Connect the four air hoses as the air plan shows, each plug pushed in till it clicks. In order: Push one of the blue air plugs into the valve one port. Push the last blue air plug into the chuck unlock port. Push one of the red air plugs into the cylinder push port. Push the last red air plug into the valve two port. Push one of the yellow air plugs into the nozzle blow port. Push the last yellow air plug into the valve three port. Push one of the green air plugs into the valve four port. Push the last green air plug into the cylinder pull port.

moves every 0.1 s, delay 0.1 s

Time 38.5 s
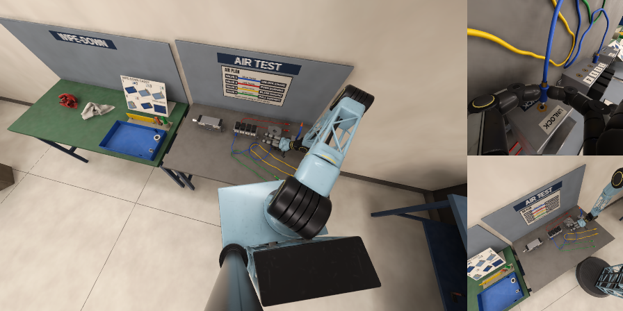C563 R576783416434566537435426515007t500481657i530626655m500512659r470623659e620623372

R500501506501499500500
R501501506
R501500505e500502500
R501500506500499500500e500502500
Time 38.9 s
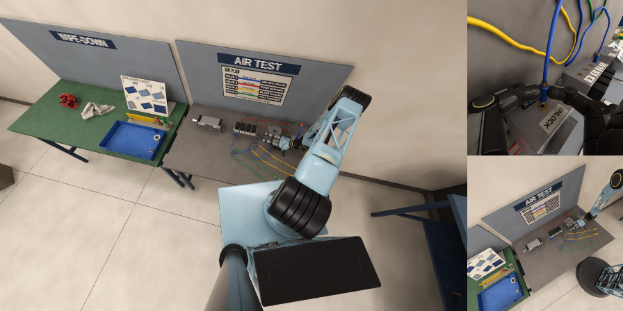C563 R576784419434565536435426514007t500481657i530626655m500512659r470623659e619625373

R501500506
R502500506
R502499506
R501499506
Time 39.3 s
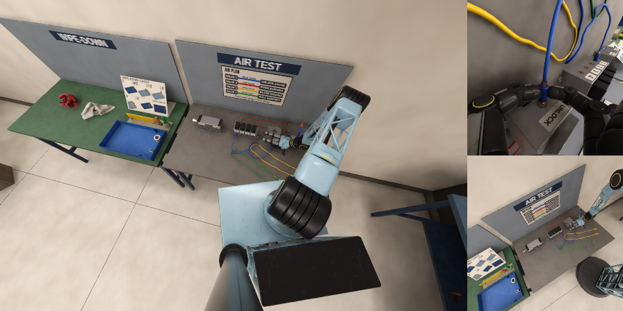C563 R577784421433565536435426513007t500481657i530626655m500512659r470623659e619625373

R502499507
R502500508
R502500509
R502499511
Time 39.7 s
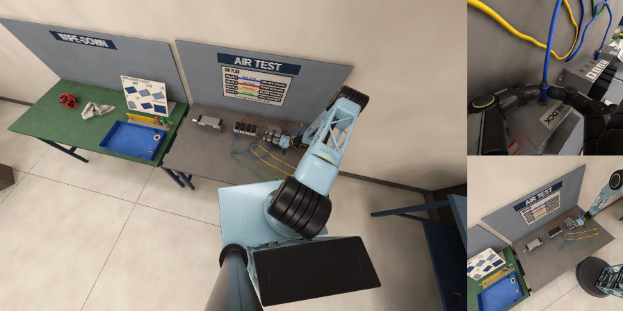C563 R577784422433565536435426513007t500482657i530626655m500512659r470623658e618626374

R503499512
hold
R501500507
R500500503
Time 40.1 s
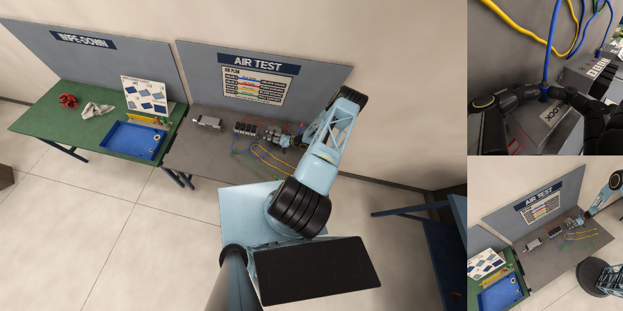C563 R578784424433565536434426513007t500482657i530626655m500512659r470623658e617626375

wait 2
R500500502
R499500501
R499500500
R499500499
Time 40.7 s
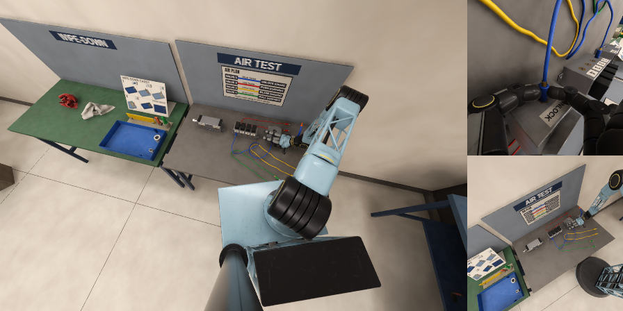C563 R578784423433565536434426513007t500482657i530626655m500512659r470623658e618626374

hold
hold
Rt500507496i500500501m500488493r500503498
Rt500500499i500500501m500499500r500501500
Rt500499500i500499500m500501500
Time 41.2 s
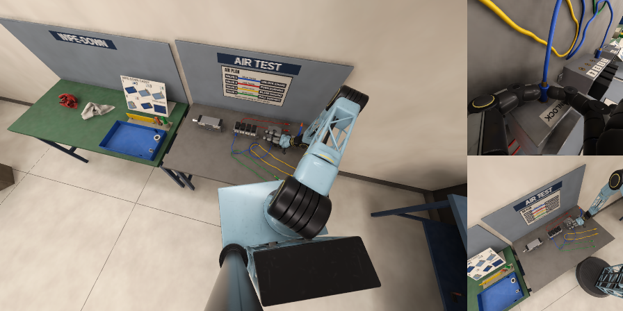C563 R578784423433565536434426513007t500481657i530627655m500512659r470624657e617625374

R499501500501500499500t500499500i500501498r500499501
Rt500499500
R499499499t500499500i500503497m500501500
R501491497t500495500m500505500
